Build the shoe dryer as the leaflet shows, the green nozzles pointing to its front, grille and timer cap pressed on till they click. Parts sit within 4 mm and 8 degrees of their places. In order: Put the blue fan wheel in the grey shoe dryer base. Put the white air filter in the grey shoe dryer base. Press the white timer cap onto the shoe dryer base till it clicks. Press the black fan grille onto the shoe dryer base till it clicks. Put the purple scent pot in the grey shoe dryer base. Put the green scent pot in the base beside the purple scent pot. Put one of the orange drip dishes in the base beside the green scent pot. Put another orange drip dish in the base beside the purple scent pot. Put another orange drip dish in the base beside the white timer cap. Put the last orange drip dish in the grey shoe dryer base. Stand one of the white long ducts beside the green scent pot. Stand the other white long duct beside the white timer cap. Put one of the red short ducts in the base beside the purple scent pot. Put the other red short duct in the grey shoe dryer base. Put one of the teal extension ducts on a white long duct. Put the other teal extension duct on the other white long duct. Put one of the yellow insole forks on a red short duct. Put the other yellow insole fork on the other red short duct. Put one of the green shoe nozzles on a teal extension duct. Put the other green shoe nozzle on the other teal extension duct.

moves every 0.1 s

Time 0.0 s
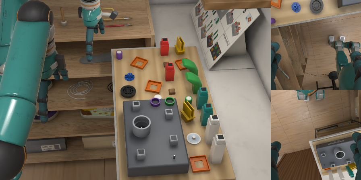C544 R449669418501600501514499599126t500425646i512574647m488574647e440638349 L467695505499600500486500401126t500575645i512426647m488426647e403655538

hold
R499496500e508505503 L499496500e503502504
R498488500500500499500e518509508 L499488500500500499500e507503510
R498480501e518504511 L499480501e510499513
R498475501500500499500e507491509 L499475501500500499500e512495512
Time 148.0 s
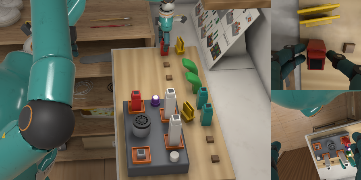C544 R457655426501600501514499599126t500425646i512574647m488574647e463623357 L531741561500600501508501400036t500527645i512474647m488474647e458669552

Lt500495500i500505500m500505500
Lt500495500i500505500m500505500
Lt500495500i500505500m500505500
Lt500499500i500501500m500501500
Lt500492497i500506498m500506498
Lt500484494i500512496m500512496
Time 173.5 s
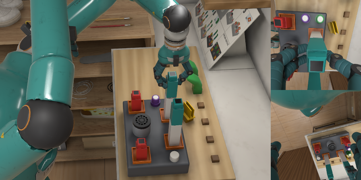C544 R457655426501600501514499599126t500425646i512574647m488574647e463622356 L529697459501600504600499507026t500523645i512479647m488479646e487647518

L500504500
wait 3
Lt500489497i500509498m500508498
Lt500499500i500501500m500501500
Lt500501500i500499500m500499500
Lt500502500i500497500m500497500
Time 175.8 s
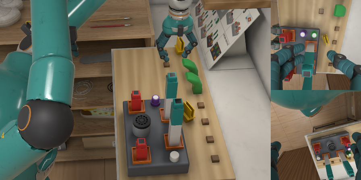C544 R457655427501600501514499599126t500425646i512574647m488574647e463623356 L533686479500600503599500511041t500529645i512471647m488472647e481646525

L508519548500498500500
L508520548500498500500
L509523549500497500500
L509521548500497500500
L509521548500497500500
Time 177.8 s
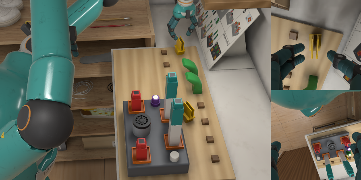C544 R457655426501600501514499599126t500425646i512574647m488574647e463622356 L548729562499600501596501527041t500529645i512471647m488472647e477668540

hold
hold
L499508499t500495500i500506500m500505500
L499516499499499500500
L499521500t500499500i500502500m500501500
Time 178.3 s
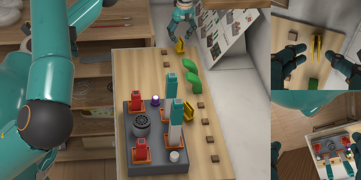C544 R457655426501600501514499599126t500425646i512574647m488574647e463622356 L547732562499600501596501527034t500526645i512475647m488475647e476669541

L500521500t500494499i500505499m500505499
L500518499t500499500i500501500m500501500
L500513499t500495499i500505499m500505499
L500507500t500501500i500499500m500500501
Li500499500
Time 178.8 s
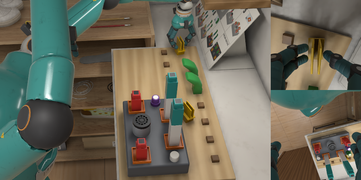C544 R457655426501600501514499599126t500425646i512574647m488574647e463622356 L547741562499600501596501527028t500523645i512478647m488477647e477672541

Lm500499500
hold
Lt500497501i500504500m500505500
Li500505500m500505500
Lt500496500i500505500m500505500
Lt500494500i500505500m500506500
Lt500494500i500505500m500505500
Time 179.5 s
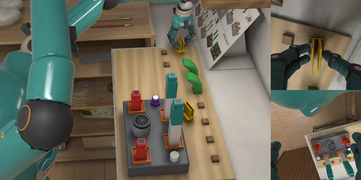C544 R457655426501600501514499599126t500425646i512574647m488574647e463622356 L547741562499600501596501527020t500519646i512483647m488483647e477672541

Lt500495500i500505500m500505500
Lt500495500i500505500m500505500
Lt500499500i500502500m500501500
Lt500492496i500506497m500506497
Lt500484492i500512494m500512494
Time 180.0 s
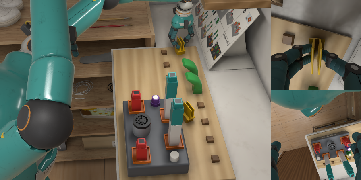C544 R457655426501600501514499599126t500425646i512574647m488574647e463622356 L547741562499600501596501527011t500515645i512487646m488487647e477672541

L500499500t500478489i500516493m500517493
L500491500m500516493
L499482499t500480490
L496475493500501500500
L493472485
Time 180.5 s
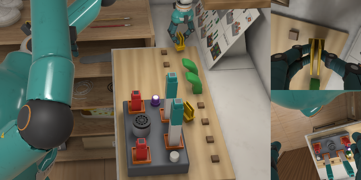C544 R457655426501600501514499599126t500425646i512574647m488574647e463622356 L546732560499600501596501527009t500513645i512487646m488487646e475669542

L487472474500502500500
L482475463500503500500
L479479457500503500500
L478482454499502501500
L477483453499503501500
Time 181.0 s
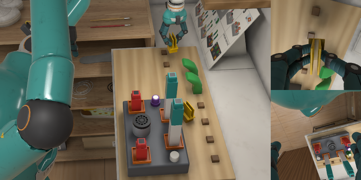C544 R457655426501600501514499599126t500425646i512574647m488574647e463622356 L536720539499600501598501522009t500513645i512487646m488487646e463663548

L478484452499503501500
L477485453499503501500
L477485453499503501500e495494500
L478484453499503501500e498492498
L478484453500504501500
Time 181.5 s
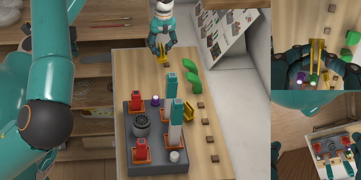C544 R457655426501600501514499599126t500425646i512574647m488574647e463623356 L523711513499600501599501516009t500513645i512487646m488487646e458660549

L477485453500504501500
L478485454499503501500
L478484454499503501500
L478485454499503500500
L478486454499503500500
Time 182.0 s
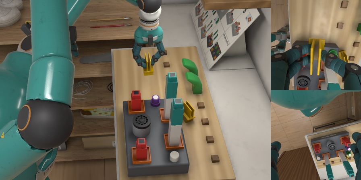C544 R457655426501600501514499599126t500425646i512574647m488574647e463623356 L511703487500600501599500510009t500513645i512487646m488487646e463656545

L479488456500503501500e516485484
L481494461500502501500
L484500467
L490508478499501501500
L494511487
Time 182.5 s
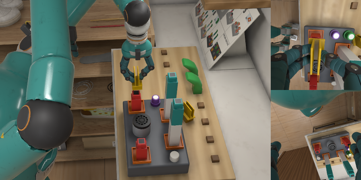C544 R457655426501600501514499599126t500425646i512574647m488574647e463622356 L502702470499600501600501507009t500513645i512487646m488487646e471651537

L497509495
hold
L500500500
hold
L501500500500501500500
L502503499500501501500
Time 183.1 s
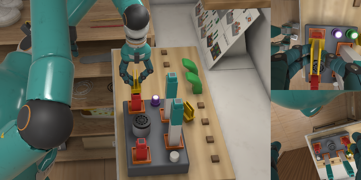C544 R457655426501600501514499599126t500425646i512574647m488574647e463622356 L502704469498600501600502506009t500513645i512487646m488487646e472651537

L502506499500501503500
L502507499
L501506500
L500505500
L500504500
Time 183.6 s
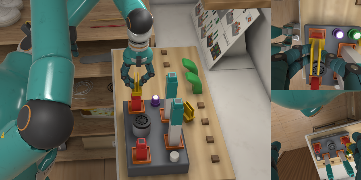C544 R457655426501600501514499599126t500425646i512574647m488574647e463622356 L503707469496600501600504505009t500513645i512487646m488487646e473652536

L500504500
L500505500
L500506500
L500507500
L500508500
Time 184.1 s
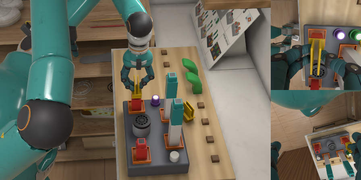C544 R457655426501600501514499599126t500425646i512574647m488574647e463622356 L503710469496600501600504506009t500513645i512487646m488487646e474653536

L500507500t500481491i500516493
L500504500
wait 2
Lt500490496i500508497m500509497
Lt500499500i500501500m500501500
Lt500502500i500499500m500499500
Lt500503500i500497500m500497500
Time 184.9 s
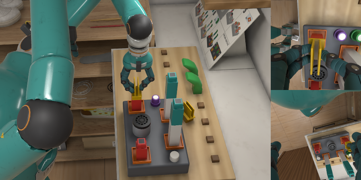C544 R457655426501600501514499599126t500425646i512574647m488574647e463622356 L502712469496600501600504506013t500516645i512486646m488486647e474653537

Lt500503500i500496500m500496500
Lt500507500i500492500m500491500
Lt500507500m500493500
hold
hold
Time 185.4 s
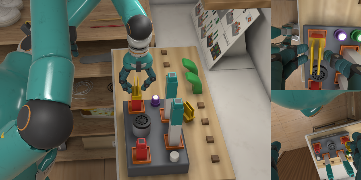C544 R457655426501600501514499599126t500425646i512574647m488574647e463622356 L502712469496600501600504505029t500523645i512478646m488478647e474653537

hold
L500494500
L500484500
L500474500
L501466500500499500500
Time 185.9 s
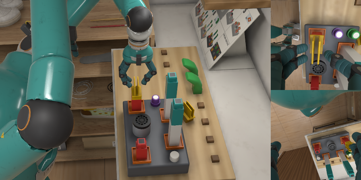C544 R457655426501600501514499599126t500425646i512574647m488574647e463622356 L503704469496600501600504506029t500524645i512477646m488477647e473652536

L509462501500497500500e500487492
L522460501500494500500
L534465501501492499500
L542472501501491499500
L547479502500490499500
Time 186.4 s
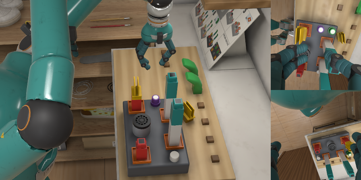C544 R457655426501600501514499599126t500425646i512574647m488574647e463622356 L519685469496600500598503519029t500524645i512477646m488477647e477646529

L550483502500490499500
L550492502501490498500e519495473
L551503502501490498500e519500474
L544518502501490498500e517507481
L532536501500491498500e513513492
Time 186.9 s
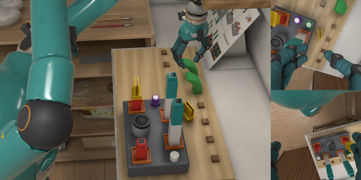C544 R457655426501600501514499599126t500425646i512574647m488574647e463623356 L543685470498600501593502536029t500524645i512477646m488477647e488646515

L520547501500493498500e509516501
L509551501500496499500
L502551500500498499500
L500550500
L500545500
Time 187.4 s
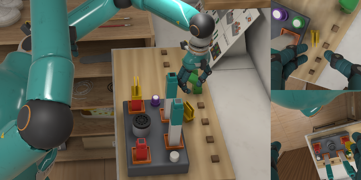C544 R457655426501600501514499599126t500425646i512574647m488574647e463623356 L548715470499600501591500542029t500524645i512477646m488477647e491656518

L500539500
L500532500
L500524500
L500515500
L500507500
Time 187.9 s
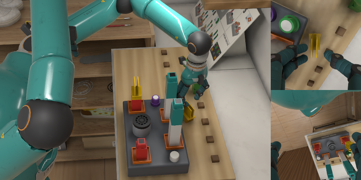C544 R457655426501600501514499599126t500425646i512574647m488574647e463623356 L548728470499600501591500542029t500524645i512477646m488477647e493662520

hold
hold
L500505499500498500500
L499511499
L499514499500498500500e501503500
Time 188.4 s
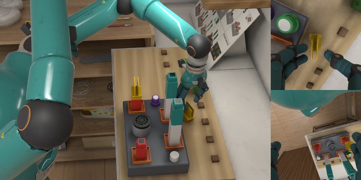C544 R457655426501600501514499599126t500425646i512574647m488574647e463623356 L548731470499600501590500544029t500524645i512477646m488477647e493663520

L500513500e501501499
L500510499
L500508500
L500505500
hold
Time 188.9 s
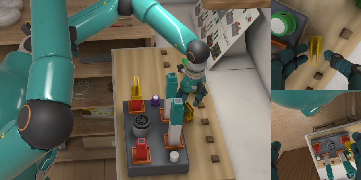C544 R457655426501600501514499599126t500425646i512574647m488574647e463623356 L548736470499600501589500545029t500524645i512477646m488477647e494664519

hold
Lt500496500i500504500m500504500
Lm500505500
Lt500496500i500504500m500505500
Lt500496500i500504500m500505500
Lt500496500i500504500m500505500
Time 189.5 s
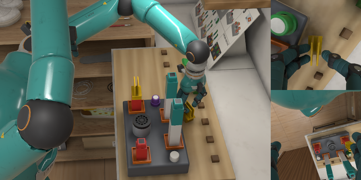C544 R457655426501600501514499599126t500425646i512574647m488574647e463622356 L548736470499600501589500545019t500519645i512482646m488483647e494664519

Lt500496500i500504500m500505500
Lt500496500i500504500m500505500
Lt500496500i500505500m500505500
Lt500501500i500502500m500501500
Lt500493497i500505498m500506497
